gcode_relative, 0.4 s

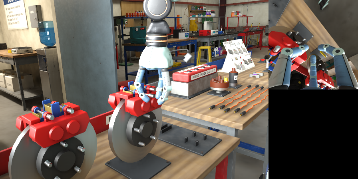R 309 241 1025, 6 1 -100, -38 92 -2, 32, tips 0 -24 147, 20 12 146, -21 12 146. Base. Camera -156 696 1226, 75 -61 -26, -64 -77 -5

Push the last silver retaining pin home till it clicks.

G91 G1 X22.1 Y3.9 Z0.2 A0.0 B-0.1 C0.7 S31.9
M100 (base) -0.3 -0.1 0.0
